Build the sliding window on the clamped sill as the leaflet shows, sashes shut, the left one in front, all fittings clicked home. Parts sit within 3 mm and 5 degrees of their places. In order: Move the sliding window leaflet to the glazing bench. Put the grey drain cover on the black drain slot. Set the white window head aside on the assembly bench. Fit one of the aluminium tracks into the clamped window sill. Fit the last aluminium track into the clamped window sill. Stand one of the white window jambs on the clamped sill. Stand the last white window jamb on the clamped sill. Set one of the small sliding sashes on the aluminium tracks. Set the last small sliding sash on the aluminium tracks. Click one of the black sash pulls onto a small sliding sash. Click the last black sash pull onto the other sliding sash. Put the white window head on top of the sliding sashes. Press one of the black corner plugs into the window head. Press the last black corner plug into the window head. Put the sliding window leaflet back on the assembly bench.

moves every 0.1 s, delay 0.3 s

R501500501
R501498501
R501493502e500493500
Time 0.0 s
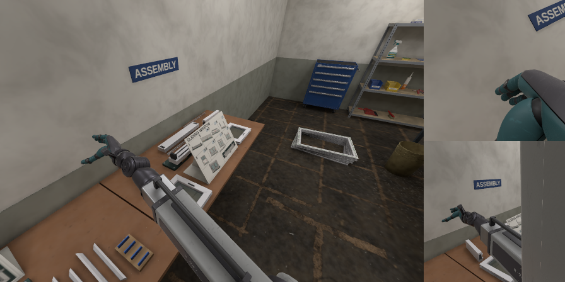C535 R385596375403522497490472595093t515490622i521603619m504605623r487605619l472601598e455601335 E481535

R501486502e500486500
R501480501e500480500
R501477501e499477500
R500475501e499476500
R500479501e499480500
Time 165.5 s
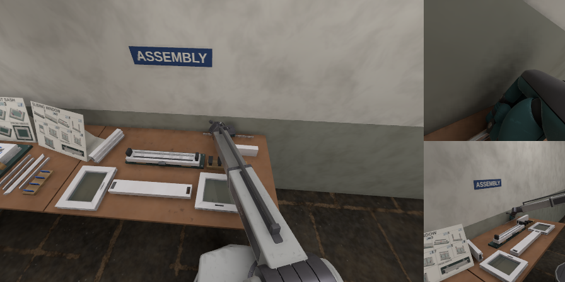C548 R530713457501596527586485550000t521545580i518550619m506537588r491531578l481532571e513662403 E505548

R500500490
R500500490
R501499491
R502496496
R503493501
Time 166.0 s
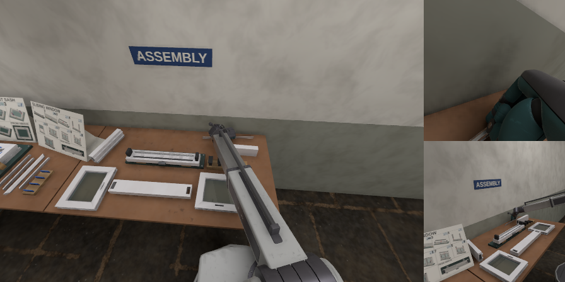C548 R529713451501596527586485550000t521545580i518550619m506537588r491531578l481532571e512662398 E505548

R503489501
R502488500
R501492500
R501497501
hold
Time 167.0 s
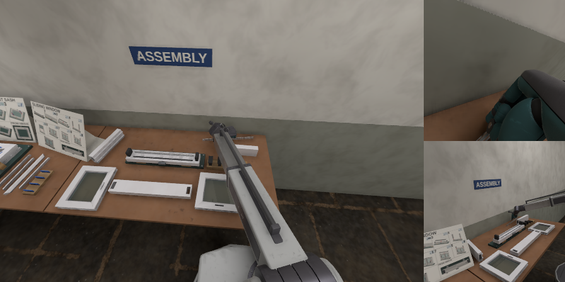C548 R530708449501596527586486550000t521545580i518550619m506537588r491531578l481532571e513657396 E505548

R501494500
hold
hold
hold
Rt499500502i500503501
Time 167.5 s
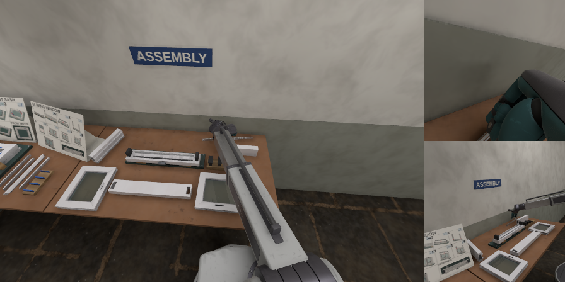C548 R530703449501596527586486550000t521545580i518550619m506537588r491531578l481532571e513653395 E505548

Rt499497514i499516503m499505509
Rt496479535i501534504m498523526
Rt495458539i504543500m498544532l501500500
Rt495449526i505536497m501553524
Rt498466509i505522496m502545510
Rt499481500m502528501l501500500
hold
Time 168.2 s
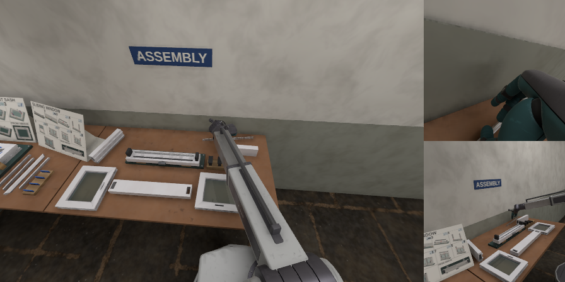C548 R530703449501596527586486550045t517518619i520589623m504568618r491531578l481532571e513653395 E505548

hold
R502498499499497500500t500505500i501496501m500495500
R503496496497494500500t500509500i500493502m500490500
R505495494495491501500t500511500i500491502m500488500
R506494493495487501500t499511500i500493502m500488500
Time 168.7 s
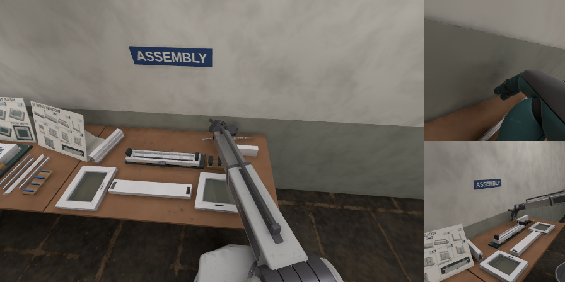C548 R530703449501596526585486550093t515491622i523603619m506605622r491531578l481532570e513653395 E505548

R506495493494485501500t499511500i500494501m500489500
R505496494494484501500t500511500i500493501m500489500
R504499497494483500500t500509500i500491501m500489500
R503502499493483500500t500506500i500490501m500489500
R502503501493483500500t500505500i500489500m500489500
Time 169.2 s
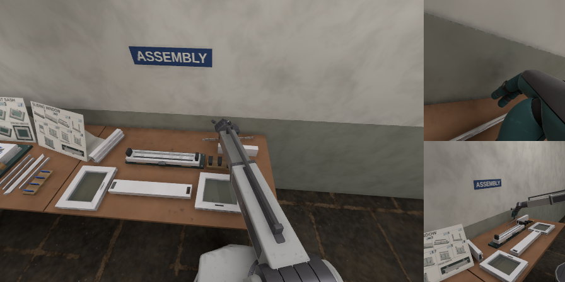C548 R532700445495599516572492569067t515507622i524592622m506587623r491531578l481532570e520648392 E505548

R501503503494483500500t500505500i500489500m500489500
R499502503496483499500t500506500i500490500m500490500
R499500503497483499500t500506500i500490500m500496500
R499499503498482499500t500507500i500495500m500497500
R498498503498482499500t500507500i500494500
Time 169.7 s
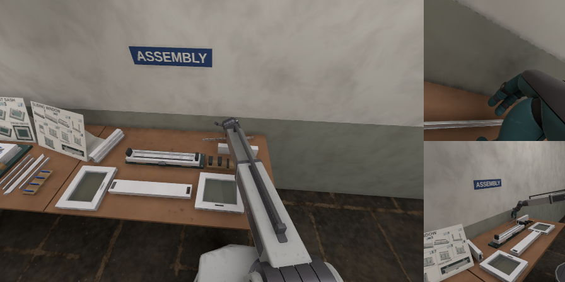C548 R532702445493600502545501589040t515517622i524576623m506570623r491531578l481532570e529646393 E505548

R498497504500482498500t500504500
R499497504501483498500t500505500
R499499504501484498500t500504499i500497500m500498500
R499502504502486498500t501514496i499493499m500493498r500499497l501500498
R500507503502490499500t500502500i500501500m500501500r500500499l501500500
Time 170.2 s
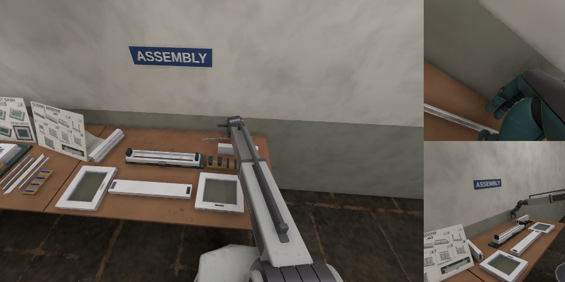C548 R531701446497600498513502599024t515526622i524566623m506565623r491531578l481532570e534645395 E505548

R500510502501494500500i500502500
R501507501501497500500m500504501r500500501
hold
R501500500
hold
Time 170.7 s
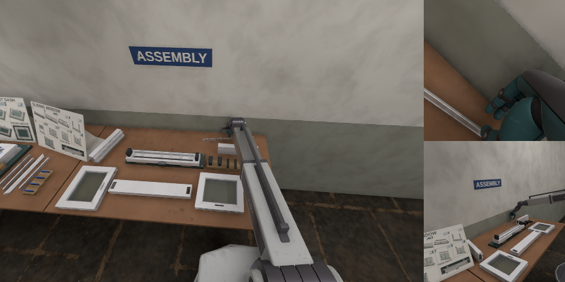C548 R530704448499600500493500600018t515532622i523564623m506565622r491531577l482532570e538647396 E505548

hold
hold
R500500500
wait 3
R501505499
R501509498
R501512499
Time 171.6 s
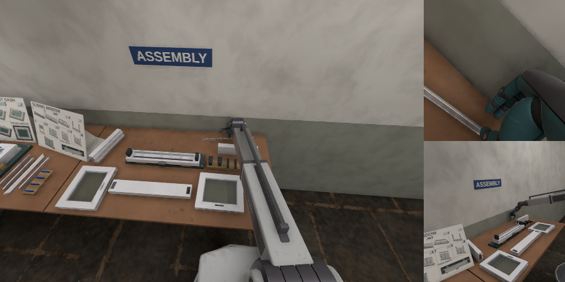C548 R530704448499600501493499600020t515530622i523565623m506565623r491531578l482532570e538648396 E505548

R501513499
R501511500
R501509500
R500507500
R500506500
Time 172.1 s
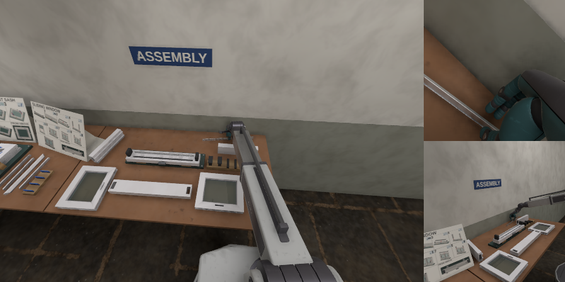C548 R530710447499600501493499600020t515530622i523565623m506565623r491531578l482532570e538652395 E505548

hold
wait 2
R501500501
R501497501
Rt500499500
hold
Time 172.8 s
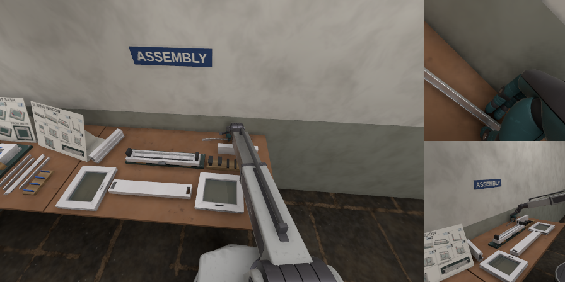C548 R530712447499600501493499600019t515531622i523565623m506565623r491531578l482532570e538655396 E505548

hold
Rt500504500i500497500m500497500
Rt500505500i500496499m500495500
Ri500495499
Rt500504500m500495500
Rt500504500i500499500m500495500
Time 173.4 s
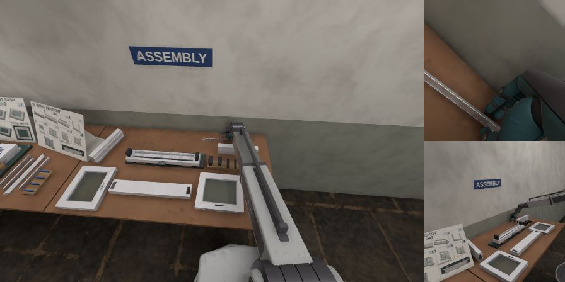C548 R530711447499600501493499600019t515530622i523564623m506565623r491531578l482532570e538654396 E505548

Rm500495500
Rt500504500m500495500
Rt500499500m500495500
Rm500501500
Rm500501499
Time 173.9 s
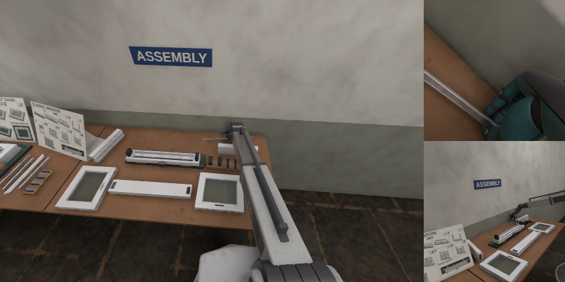C548 R530711447499600501493499600007t515537622i523560622m506557623r491531578l482532570e538654396 E505548

hold
hold
Rt500501500i500499500
Rt500504499i500503501m500499500
Rt501508497i500501500m500497499r500499496l501500497
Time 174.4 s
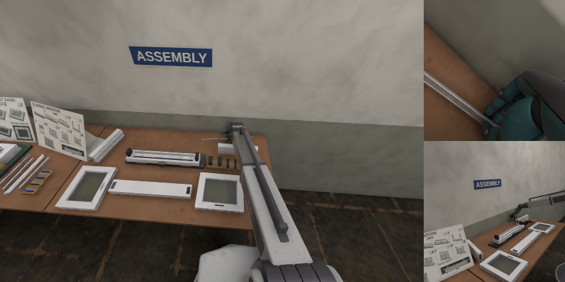C548 R530711447499600501493499600008t515535622i523560622m506556623r491531578l482532570e538654396 E505548

Rl502499496
Ri500498499m500496498r500499496
Rt500505499i500499500m500495498r500499496l501499496
Rr500499496l501499496
Rm499495498r500499496
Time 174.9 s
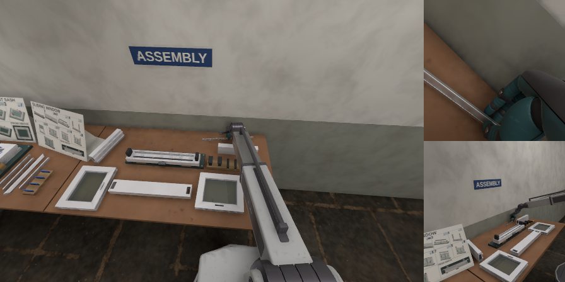C548 R530711447499600501493499600005t515539621i523561622m506557623r492530575l483531567e538654396 E505548

Rr500499496l501500497
hold
Rt500505498i500499500m500494498r500500497
hold
hold
R501494500r500500497
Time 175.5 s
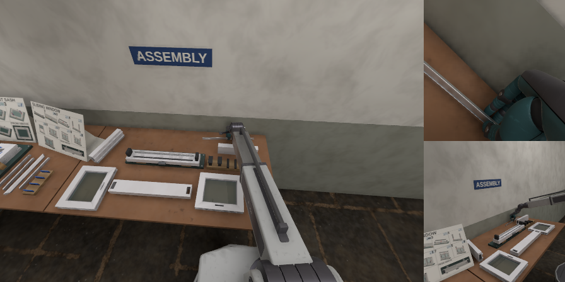C548 R530711447499600501493499600004t515539622i523560622m506556623r492529570l483530561e538654396 E505548

R500488500
R497485499500499500500
R491483498
R481481495500498500500
R472481492499497501500
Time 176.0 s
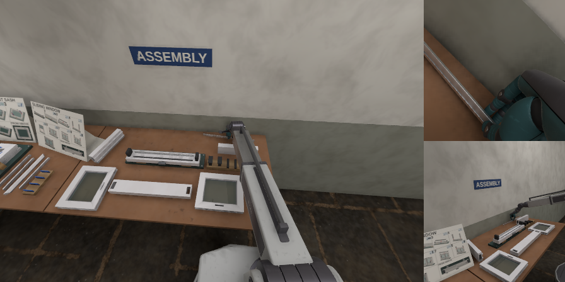C548 R530708447499600501493499600003t516539622i524560622m507554623r492529568l483531560e538652395 E505548

R463481489499497501500
R456482487499496501500
R454484485499496500500
R454485483499496500500
R454486482500497500500
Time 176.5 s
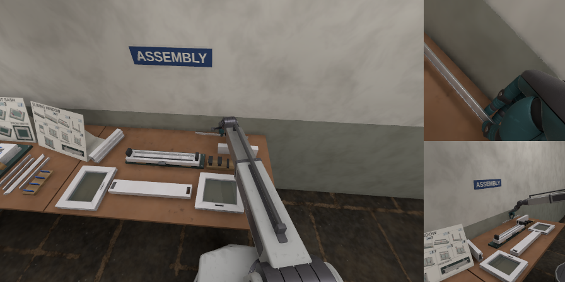C548 R515698443499600500488500599003t516539622i523560622m507554623r492529568l483531560e528643392 E505548

R453487480500498499500
R453487479501498499500
R454487479502498498500t498505498i500498499m499496498
R455488479502499498500
R455488478503500498500
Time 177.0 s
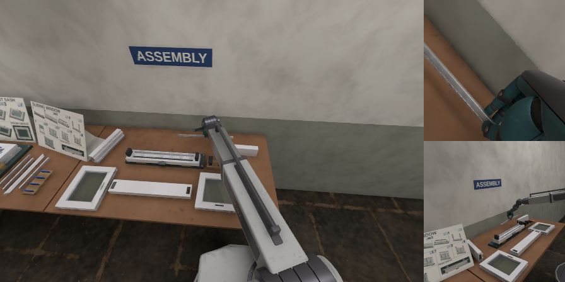C548 R488690432501600500482500598003t516539622i523560622m507554623r492529568l483531560e506636383 E505548

R454487476504501498500
R455487475505502498500
R456488474505502499500
R457490472505503500500
R459492470505504502500
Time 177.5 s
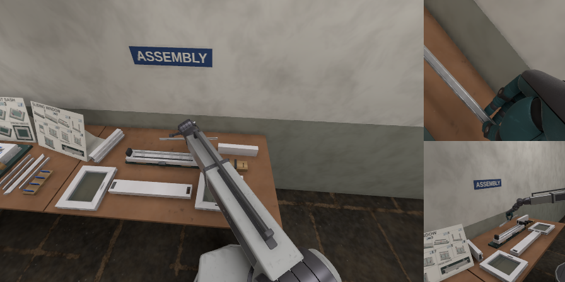C548 R463683420506600506482495598003t515538622i524559622m506554623r492529568l483531560e483631370 E505548

R461494468504505503500
R464499466503506504500
R467505467502506504500
R475512474501506504500
R483517482501504503500
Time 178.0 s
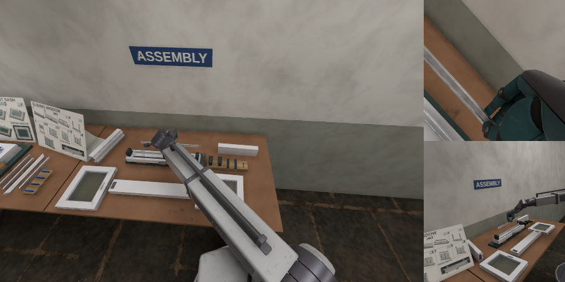C548 R440678403504599515490485598003t515538622i524559622m506554623r492529568l483531560e462630351 E505548

R491518490500502502500
R497515496
R500508500
R501503501
R501500501
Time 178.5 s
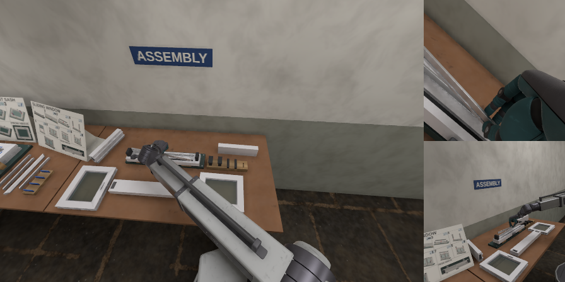C548 R429686392501598518499482598003t515538622i524559622m506554623r492529568l483530560e451636339 E505548

hold
hold
hold
hold
hold
R502499501
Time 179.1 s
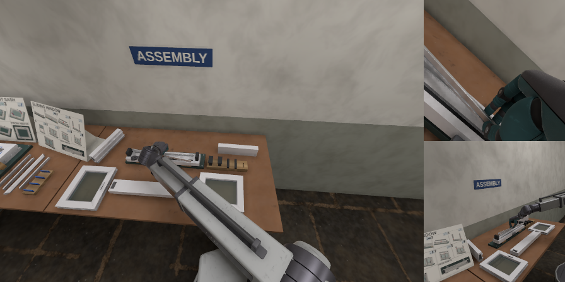C548 R429688392500598517499483598003t515538622i524559622m506554623r492529568l483530560e451638339 E505548

hold
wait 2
R501503501500498500500
R501506502500496500500
R501509502500494500500
R501510502500492500500
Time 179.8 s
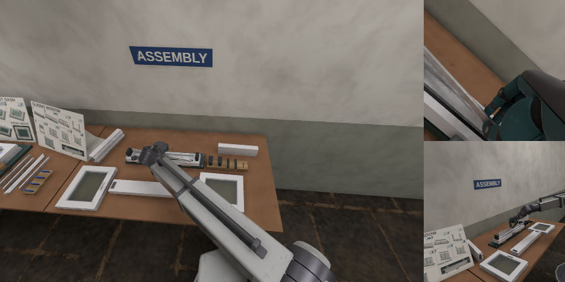C548 R429688392500598517498483598003t515538622i524559622m506554623r492529568l483530560e451638339 E505548

R502508502500493500500
R502506501500495500500
R501504501
hold
R501499501
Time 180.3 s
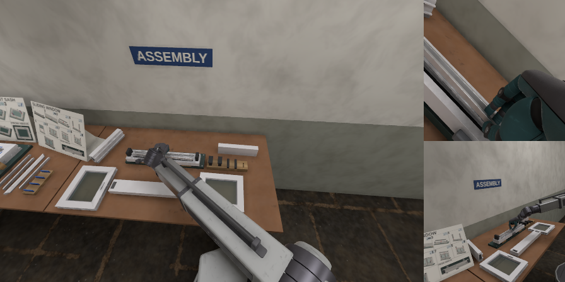C548 R429692392499598518487483598003t515538622i524559622m506554623r492529568l483530560e454642340 E505548

hold
hold
R502501502501500499500
R503502503
R503503503501500499500
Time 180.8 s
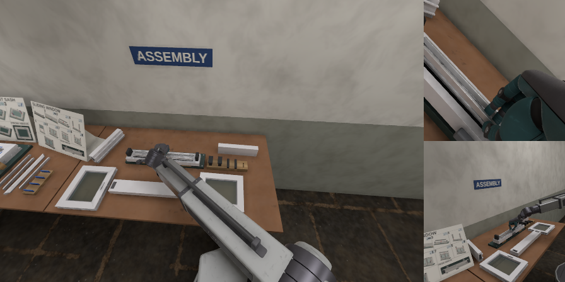C548 R429693392499598517486483597003t515538622i524559622m506554623r492529568l483530560e455643340 E505548

R502503501
R501502499
R501501498
R500500498
R500500498
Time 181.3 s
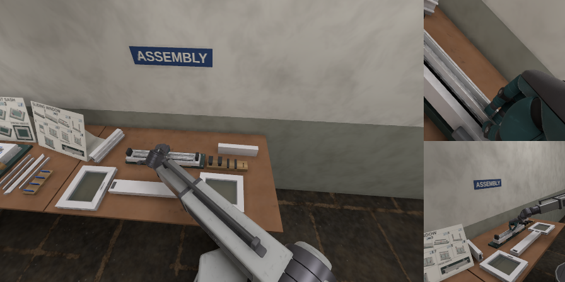C548 R430695393500598519485481597003t515538622i524559622m506554623r492529568l483530560e455644340 E505548

R501500499499500500500
R501500500497500500500
R500500502495500501500
R500500503493500501500
R500500504492500501500
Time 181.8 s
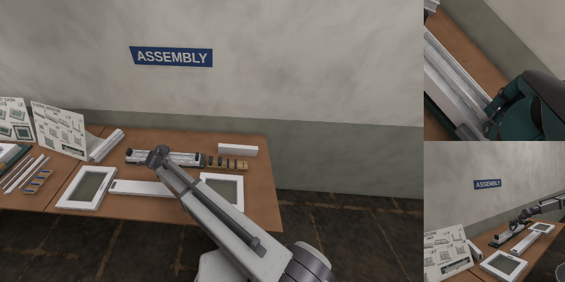C548 R430695392500598518485482597003t515538621i524559622m506555623r492529568l483530560e455645339 E505548

R499500504492500501500
R499499503494500501500
R500499502495500501500
hold
hold
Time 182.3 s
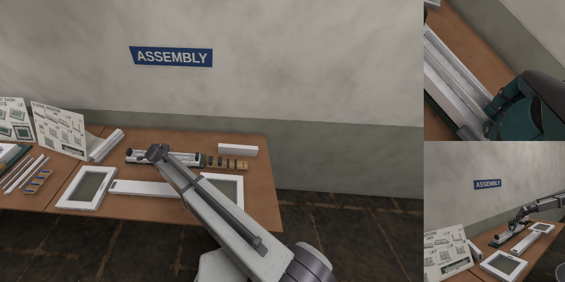C548 R429695393499600505485495599003t515539621i524559622m506555623r492529568l483531560e454642345 E505548

hold
Rt499503499i500499500m500498499r500500499l501500500
Rt501500500i500499500m500501500r500500501l500501500
Rt500499500i500501500r499500500l500500501
Rm500501500r500500499l500500501
Rt500499500i500502500m500501500r500500499
Rt500499500i500502500m500501500
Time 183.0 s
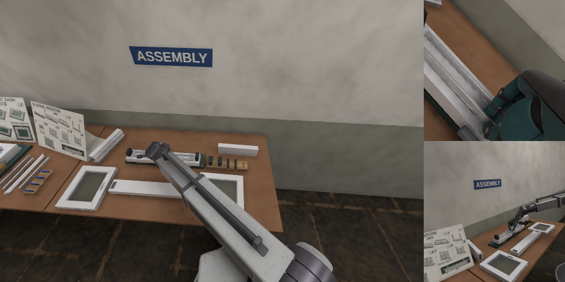C548 R429695393498600502485498599005t515537622i524559622m506555623r492529568l483531560e454641347 E505548

Rt500496500i500505500m500504500
Rt500494500i500506501m500507500r500500503l500500502
Ri500505501m500508500r499502505
Rr499502505l500501508
Rr499502506
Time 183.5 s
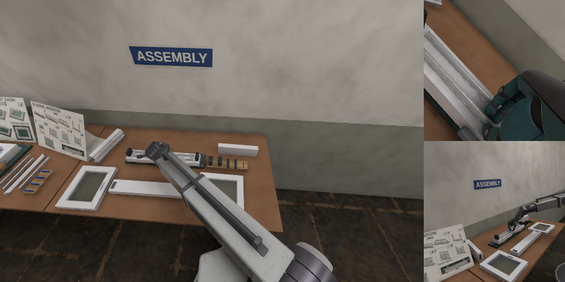C548 R429695393498600502485498599011t515535622i524563622m506559623r492529568l483531560e454641347 E505548

Ri500499500r500501503l500501503
Rr500500502l500501502
Ri500498500r500500501l500501502
hold
R501497500500501500500r500500501l500501502
R502491499500503500500l500500502
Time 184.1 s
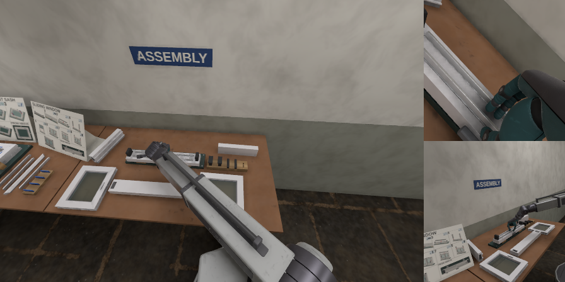C548 R429695393498600502485498599020t515530622i524566623m506565623r491531577l482532568e454641347 E505548

R503488497500506500500l500500502
R504489493500508500500
R505494491500510500500
R505500490500510500500
R504504493500509500500
R502505497500506500500
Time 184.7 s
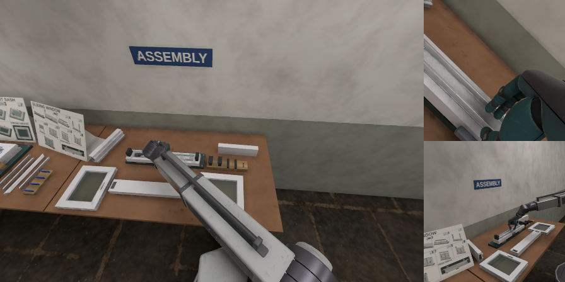C548 R430691391499600502494498600020t515530622i524565623m506565623r491531579l482532570e453637345 E505548

R498504500
R496501501
R496501501
R497503501
R499505501
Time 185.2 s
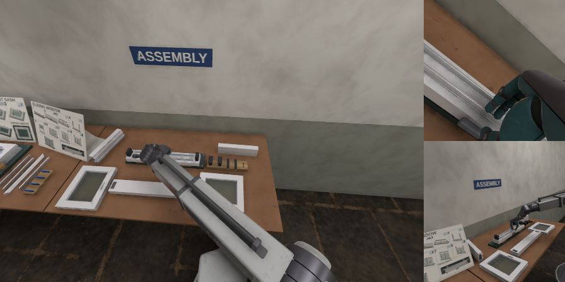C548 R430692388499600503507497600020t515530622i524565623m506565623r491531579l482532570e451638341 E505548

R500506501
R501508500499500500500
R501511500m501501501
R501512500m501501502
hold
